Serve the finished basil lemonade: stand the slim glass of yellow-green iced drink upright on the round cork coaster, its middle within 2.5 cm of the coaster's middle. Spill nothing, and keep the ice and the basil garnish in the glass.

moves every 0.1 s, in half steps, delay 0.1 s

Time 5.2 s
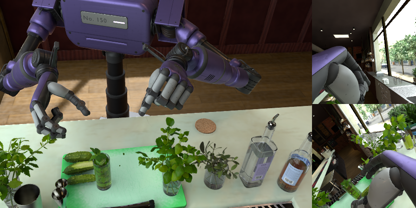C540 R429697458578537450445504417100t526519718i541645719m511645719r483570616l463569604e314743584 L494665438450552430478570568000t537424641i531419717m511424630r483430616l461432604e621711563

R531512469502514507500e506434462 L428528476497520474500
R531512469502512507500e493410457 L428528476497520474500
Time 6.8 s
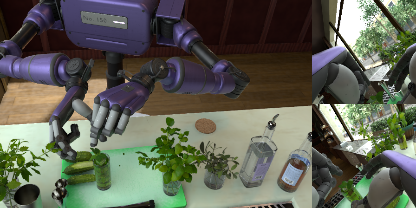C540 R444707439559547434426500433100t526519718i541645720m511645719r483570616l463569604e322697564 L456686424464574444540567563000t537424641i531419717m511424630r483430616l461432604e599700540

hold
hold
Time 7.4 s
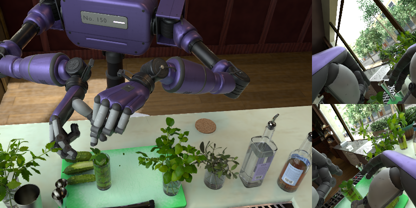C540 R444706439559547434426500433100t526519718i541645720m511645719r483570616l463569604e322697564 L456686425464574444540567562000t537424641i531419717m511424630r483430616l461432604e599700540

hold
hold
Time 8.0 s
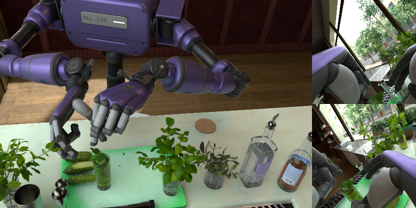C540 R444707439559547434426500433094t527522718i542642720m511642719r483570616l463569604e322696564 L456686425464574444540567562000t537424641i531419717m511424630r483430616l461432604e599700540

R522512481t500510500i500490500m500490500e526466488 L500514500
R528520474t500502500e535464487 L500520500
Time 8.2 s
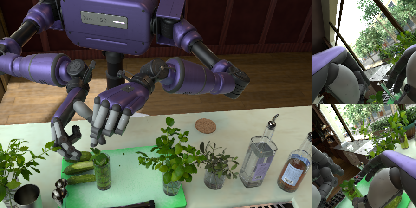C540 R446708437559546434426500433076t527530718i542633720m511633719r483570616l463569604e323693563 L456687424464574444540567562000t537424641i531419717m511424630r483430616l461432604e599700540

R531520469t500502500i500497500e545468485 L500522500
R531522469t500499500e549472487 L499524502500502500500
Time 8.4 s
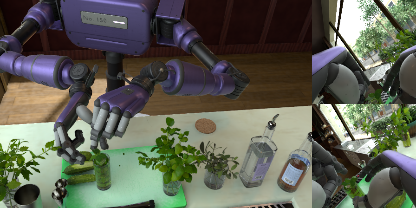C540 R449711433560546434426500433071t527532718i541629720m511629719r483570616l463569604e326688562 L456690424464574444540567563000t537424641i531419717m511424630r483430616l461432604e599701540

R530520473t500504499i500497499m500497499r500500498l501500499e549484488 L499520502
R525518476t500503500i500499500m501500500r499500500l501500500e546488490 L501520502
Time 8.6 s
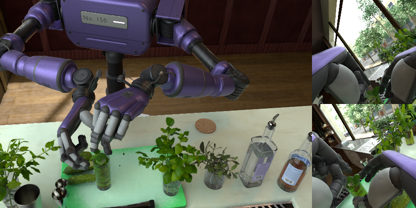C540 R453713429560546435426500433070t527532718i541629719m511629719r483570616l463569604e330684561 L456692424463574444541567562000t537424641i531419717m511424630r483430616l461432604e599703541

R522516479t500504500i500498500m500499500r500500499l500500499e544482491 L501518504
R517510482t499500500i500501500m500501500r500500501l500500501e541490493 L499512504
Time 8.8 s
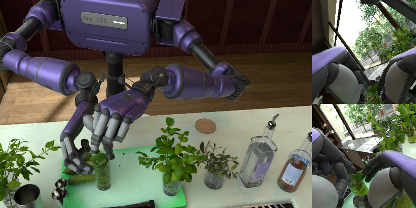C540 R456716426560546435426500433066t527535718i541627719m511628719r482570615l463569604e334682560 L456695424463574444541567562000t537424641i531419717m511424630r483430616l461432604e600704542

R515506490i500501500m500501500 L499506504
R510506494t500499500 L499504504
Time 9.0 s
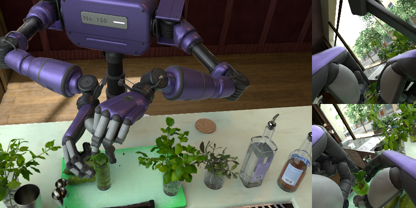C540 R458717424560546435426500433066t526536718i541627719m511628719r483570615l463568604e337680559 L456696424463574444541567562000t537424641i531419717m511424630r483430616l461432604e600705542

R507504498 L499504502
R504500499 L501502502
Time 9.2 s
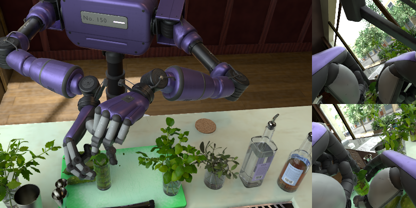C540 R458718423559547435426500433067t526535718i541628719m511629719r483570616l463568605e339680559 L456697424463574444541567562000t537424641i531419717m511424630r483430616l461432604e600705542

hold
Li499496501
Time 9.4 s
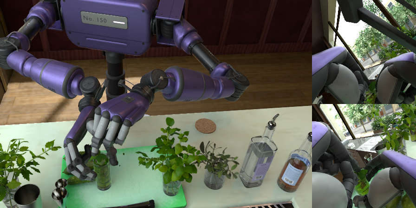C540 R459718423559547435426500433067t526535718i541628719m511629719r483570616l463568605e340680559 L456697424463574444541567562000t537424641i531419717m511424630r483430616l461432604e600706542

Rt500504500i500496500m500496500
Rt500505500i500495500 Li499495502
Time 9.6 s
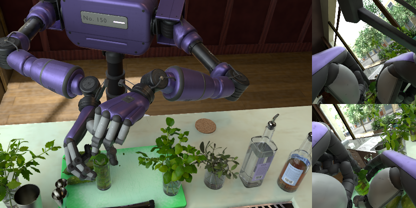C540 R459718423559547434426500433067t526535718i541628719m511629719r483570616l463568605e340680559 L456697424463574444541567562000t537424641i531419717m511424630r483430616l461432604e600705542

R501498502t500505500i500495500m500496500
Rt500504500i500495500m500501500 Li499495502
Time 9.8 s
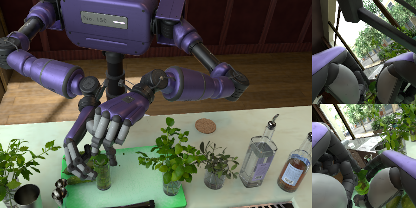C540 R459718423559547434426500433060t527539718i542624719m511626719r483570616l463568605e340680559 L456697424463574444541567562000t537423641i530418717m511424630r483430616l461432604e600705542

Rt500504500i500501500m500501500 Li500498501
Rt500504500 Li500501500
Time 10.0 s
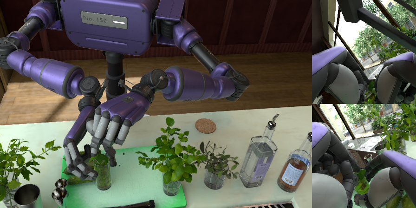C540 R459718423559547434426500433057t527541718i542623720m511626719r483570616l463568605e340680559 L456697424463574444541567562000t537423641i530415718m511424630r483430616l461432604e600705542

Rt500499500i500499500
Rt500508498i499493499m500496499r500500497l501500498
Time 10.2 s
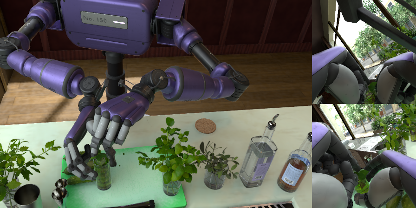C540 R459718423559547435426500433056t527543718i542625719m511626719r483570616l463568605e340680559 L456697424463574444541567562000t537423641i530416718m511424630r483430616l461432604e600705542

Rt501518496i499488498m500491498r500500495l501501495
Rt502526494i498485497m499488497r500500495
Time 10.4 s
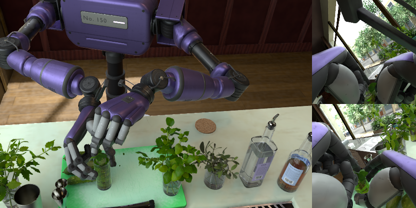C540 R459718423559547434426500433054t527544717i541622719m511624719r483570614l463569603e340680559 L456697424463574444541567562000t537423641i530416718m511424630r483430616l461432604e600705542

Rm499489497r500500495l501501496
Rt502525494i498485497m500489497r500501495l501501496
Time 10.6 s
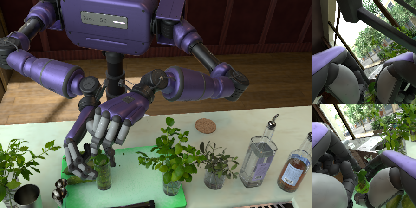C540 R459718423559547434426500433052t526545717i541622719m511623718r483570611l463569600e340680559 L456697424463574444541567562000t537423641i530416718m511424630r483430616l461432604e600705542

Ri499485497m500489497r500501495l501501496
Rt502526494m500489497r500501495l500501496
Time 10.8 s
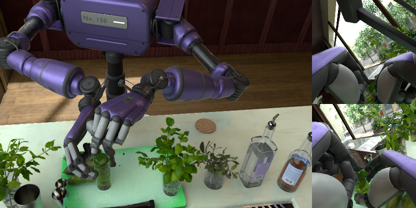C540 R459718423559547434426500433051t526545717i541621719m511623718r483571607l463570597e340680559 L456697424463574444541567562000t537423641i530416718m511424630r483430616l461432604e600705542

Rm499488497r499501495l500501496
hold
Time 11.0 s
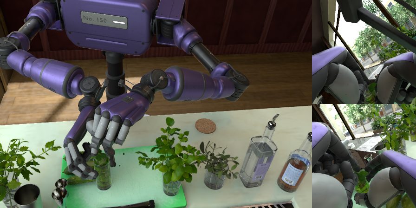C540 R459718423559547435426500433051t526545717i542621720m511623719r483571604l463571594e340680559 L456697424463574444541567562000t537423641i530416718m511424630r483430616l461432604e600705542

Ri498484497r499501496l500501496
R501496502 L499496502
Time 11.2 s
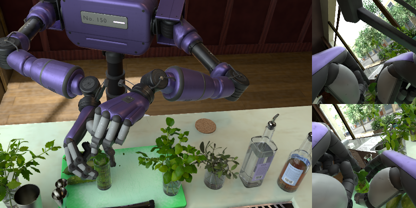C540 R459718423559547435426500433051t526545717i542621720m511623719r483571602l462572592e340680559 L456697424463574444541567562000t537423641i530416718m511424630r483430616l461432604e600705542

R501490502t502527493r500502497l500501497 L499490504
R503484505 L501484504
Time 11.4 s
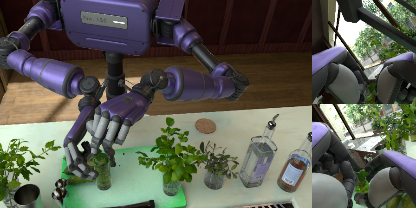C540 R459718423559547435426500433051t526544718i541621720m511622719r482572599l462572590e340680559 L456697424463574444541567562000t537423641i530416718m511424630r483430616l461432604e600705542

R504476507502500501500t503528493m500487496r500503499 L504478507
R508470510502498501500 L508476510
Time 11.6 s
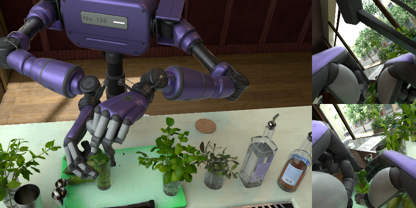C540 R459717423559547435426500433051t524545717i541621720m510623719r483573598l461573589e340680559 L456696424463574444541567562000t537423641i530416718m511424630r483430616l461432604e600705542

R513470514 L513476514500498500500
R516472519499496502500 L519478515
